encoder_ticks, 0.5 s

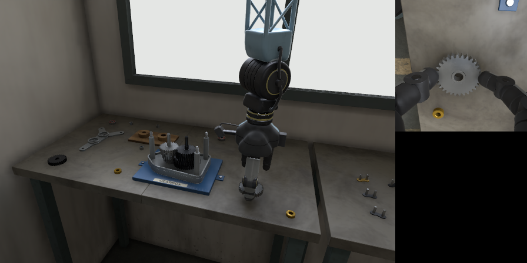R joints -5 73 0 105 18 2 -47, 616 50 49, 1 1 -100, 83 55 2, 52, tips 0 -42 175, 30 96 176, 0 33 177, -30 97 176. Torso joints 837. Camera 147 -300 463, 57 70 -43, 78 -63 1
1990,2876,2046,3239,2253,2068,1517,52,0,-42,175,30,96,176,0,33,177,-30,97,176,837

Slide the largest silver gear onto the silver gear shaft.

1897,2778,2039,3327,2288,2080,1572,37,0,-22,170,30,95,177,0,4,167,-30,94,176,838
